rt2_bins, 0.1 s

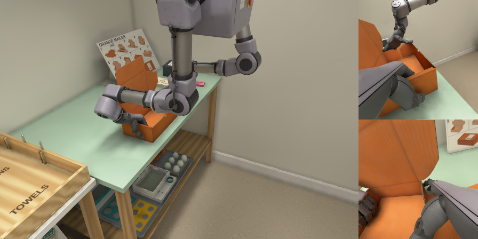R 293 -100 792, -12 78 -61, 95 -8 -29, 96, tips 16 -38 106, 29 133 104, 5 133 105, -19 133 102, -45 125 80. L 264 123 761, -36 -1 -93, 2 100 -2, 6, tips 16 -36 123, 21 -57 124, 5 -58 123, -12 -58 119, -31 -60 109. Base. Camera -287 881 1430, 37 -76 -53, -90 -44 -1

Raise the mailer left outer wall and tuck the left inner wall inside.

0 128 128 128 128 128 128 0 128 128 128 128 128 128 128 128 128 128 128 128 128 128 128 128 128 128 128 128 128 240 128 129 128 128 128 128 128 128 128 128 128 128 128 128 128 128 128 128
